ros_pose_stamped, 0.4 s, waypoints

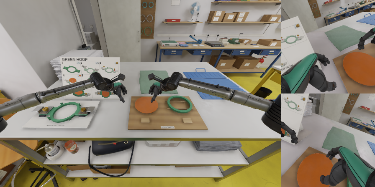R 575 -72 88, 0 34 -94, 100 0 0, 62, tips 15 8 124, 24 86 125, 6 85 125, -10 41 66, -21 39 60. L 574 105 89, 0 -35 -94, -100 0 0, 63, tips 15 -8 125, 24 -86 126, 6 -86 126, -10 -40 66, -21 -39 60. Base. Head 0 38. Camera 89 -1 496, 78 0 -62, 0 -100 0
right_pose: {position: {x: 0.5753, y: -0.0715, z: 0.0883}, orientation: {x: -0.697, y: -0.695, z: -0.123, w: 0.124}}
right_gripper: {position: 0.0623}
right_thumb: {thumb_x: 0.0148, thumb_y: 0.0081, thumb_z: 0.1243}
right_index: {index_x: 0.0239, index_y: 0.0856, index_z: 0.1253}
right_middle: {middle_x: 0.0065, middle_y: 0.0853, middle_z: 0.1255}
right_ring: {ring_x: -0.0097, ring_y: 0.0405, ring_z: 0.0662}
right_little: {little_x: -0.0214, little_y: 0.0391, little_z: 0.0597}
left_pose: {position: {x: 0.5739, y: 0.1053, z: 0.0888}, orientation: {x: 0.696, y: -0.696, z: 0.124, w: 0.124}}
left_gripper: {position: 0.0625}
left_thumb: {thumb_x: 0.0153, thumb_y: -0.0082, thumb_z: 0.1246}
left_index: {index_x: 0.0239, index_y: -0.0856, index_z: 0.1258}
left_middle: {middle_x: 0.0060, middle_y: -0.0858, middle_z: 0.1256}
left_ring: {ring_x: -0.0097, ring_y: -0.0400, ring_z: 0.0659}
left_little: {little_x: -0.0210, little_y: -0.0388, little_z: 0.0597}
base: {forward: 0.0000, left: 0.0000, turn_left: 0.000}
head: {pan: -0.001, tilt: 0.664}

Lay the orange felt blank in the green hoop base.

right_pose: {position: {x: 0.5750, y: -0.0707, z: 0.0883}, orientation: {x: -0.697, y: -0.695, z: -0.123, w: 0.125}}
right_gripper: {position: 0.0626}
right_thumb: {thumb_x: 0.0149, thumb_y: 0.0079, thumb_z: 0.1242}
right_index: {index_x: 0.0239, index_y: 0.0857, index_z: 0.1252}
right_middle: {middle_x: 0.0065, middle_y: 0.0850, middle_z: 0.1255}
right_ring: {ring_x: -0.0098, ring_y: 0.0405, ring_z: 0.0655}
right_little: {little_x: -0.0209, little_y: 0.0391, little_z: 0.0590}
left_pose: {position: {x: 0.5739, y: 0.1057, z: 0.0888}, orientation: {x: 0.696, y: -0.696, z: 0.124, w: 0.124}}
left_gripper: {position: 0.0628}
left_thumb: {thumb_x: 0.0155, thumb_y: -0.0080, thumb_z: 0.1246}
left_index: {index_x: 0.0239, index_y: -0.0854, index_z: 0.1258}
left_middle: {middle_x: 0.0060, middle_y: -0.0860, middle_z: 0.1257}
left_ring: {ring_x: -0.0098, ring_y: -0.0401, ring_z: 0.0658}
left_little: {little_x: -0.0207, little_y: -0.0387, little_z: 0.0598}
base: {forward: -0.0011, left: -0.0547, turn_left: 0.000}
